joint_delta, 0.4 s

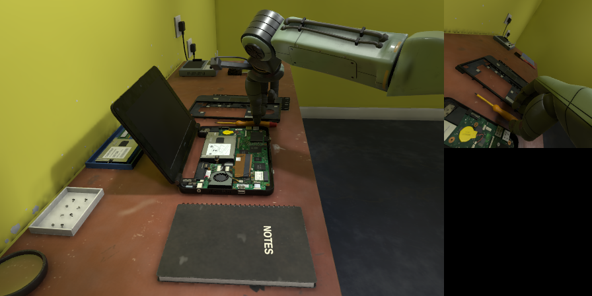R joints -58 10 86 -38 -75 64, 464 395 39, 10 -1 -99, 99 -4 10, 24, tips 20 35 148, 31 78 150, 8 79 149, -13 49 79. Torso joints 689. Camera -289 379 359, 86 13 -49, 13 -99 -4

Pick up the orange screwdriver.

R499500470494523520503t500498501i500501500m500501500r500500500
